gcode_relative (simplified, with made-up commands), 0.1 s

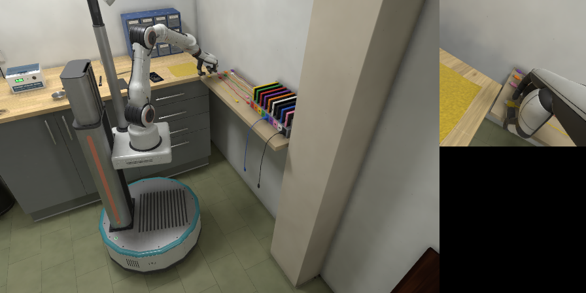R 473 511 921, 1 12 -99, 95 30 5, 11, tips 25 43 154, 25 90 156, 9 62 105, -14 57 93, -30 55 84. Base. Camera 232 -1282 1728, 14 78 -61, 98 -18 -1

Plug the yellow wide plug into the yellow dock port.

G91 G1 X3.4 Y-1.2 Z-3.5 A-1.0 B-0.4 C0.8 S9.6
M100 (thumb) 0.0 1.9 -0.2
M100 (index) 0.6 -2.1 -1.0
M100 (middle) 0.4 -0.1 -1.8
M100 (ring) -0.4 -0.2 -1.8
M100 (little) 0.1 0.6 -1.9
